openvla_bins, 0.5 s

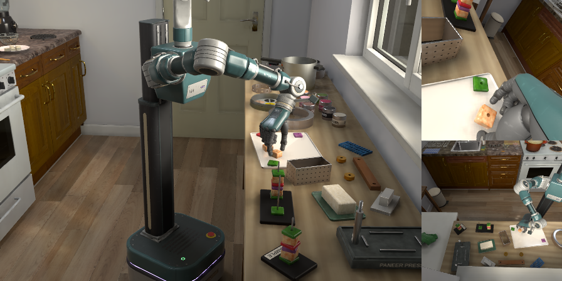R 222 31 1527, 5 95 31, -73 25 -64, 31, tips 15 15 124, 15 78 125, 6 44 74, -10 40 66, -22 39 60. Base. Camera 1500, 1 -92 -38

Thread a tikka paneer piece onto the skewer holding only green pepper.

128 131 130 128 128 128 55 128 135 128 128 121 128 128 128 128 128 128 128 128 128 128 128 128 128
